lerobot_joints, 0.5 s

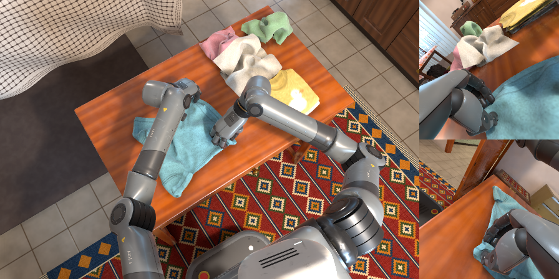R joints 18 49 -19 115 86 -85 -52, 469 -175 777, 0 0 -100, -8 100 0, 16, tips 18 35 121, 25 67 124, 6 69 124, -14 67 121. L joints 63 8 -48 57 64 -59 -22, 655 -129 777, 1 0 -100, -36 93 0, 18, tips 17 -34 122, 25 -67 124, 6 -69 124, -14 -66 121. Torso joints 542. Base. Camera 143 74 1834, 32 -17 -93, -50 -87 -1
{"right_j1.pos": 18.3, "right_j2.pos": 49.2, "right_j3.pos": -19.4, "right_j4.pos": 115.4, "right_j5.pos": 85.8, "right_j6.pos": -85.4, "right_j7.pos": -52.4, "right_grip.pos": 17, "right_thumb_x.pos": 17.5, "right_thumb_y.pos": 35.0, "right_thumb_z.pos": 121.3, "right_index_x.pos": 25.3, "right_index_y.pos": 66.7, "right_index_z.pos": 123.7, "right_middle_x.pos": 5.6, "right_middle_y.pos": 69.0, "right_middle_z.pos": 123.6, "right_ring_x.pos": -14.3, "right_ring_y.pos": 66.7, "right_ring_z.pos": 121.0, "left_j1.pos": 63.2, "left_j2.pos": 7.5, "left_j3.pos": -48.5, "left_j4.pos": 57.1, "left_j5.pos": 64.1, "left_j6.pos": -59.2, "left_j7.pos": -21.6, "left_grip.pos": 18, "left_thumb_x.pos": 17.4, "left_thumb_y.pos": -33.8, "left_thumb_z.pos": 121.6, "left_index_x.pos": 25.3, "left_index_y.pos": -66.8, "left_index_z.pos": 123.7, "left_middle_x.pos": 5.6, "left_middle_y.pos": -68.8, "left_middle_z.pos": 123.6, "left_ring_x.pos": -14.3, "left_ring_y.pos": -66.4, "left_ring_z.pos": 121.0, "t1.pos": 542.4, "forward.pos": 0.0, "left.pos": 0.0, "turn_left.pos": 0.0}

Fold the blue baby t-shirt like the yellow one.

{"right_j1.pos": 18.2, "right_j2.pos": 49.2, "right_j3.pos": -19.7, "right_j4.pos": 115.0, "right_j5.pos": 85.5, "right_j6.pos": -85.3, "right_j7.pos": -52.8, "right_grip.pos": 0, "right_thumb_x.pos": 18.4, "right_thumb_y.pos": 48.7, "right_thumb_z.pos": 117.4, "right_index_x.pos": 24.5, "right_index_y.pos": 55.1, "right_index_z.pos": 121.0, "right_middle_x.pos": 5.6, "right_middle_y.pos": 60.9, "right_middle_z.pos": 122.3, "right_ring_x.pos": -14.1, "right_ring_y.pos": 60.4, "right_ring_z.pos": 121.0, "left_j1.pos": 63.3, "left_j2.pos": 7.1, "left_j3.pos": -48.6, "left_j4.pos": 56.0, "left_j5.pos": 64.4, "left_j6.pos": -59.1, "left_j7.pos": -22.0, "left_grip.pos": 0, "left_thumb_x.pos": 18.4, "left_thumb_y.pos": -47.0, "left_thumb_z.pos": 118.7, "left_index_x.pos": 24.8, "left_index_y.pos": -57.0, "left_index_z.pos": 122.1, "left_middle_x.pos": 5.6, "left_middle_y.pos": -61.1, "left_middle_z.pos": 122.9, "left_ring_x.pos": -14.3, "left_ring_y.pos": -61.7, "left_ring_z.pos": 121.0, "t1.pos": 542.1, "forward.pos": 0.0, "left.pos": 0.0, "turn_left.pos": 0.0}
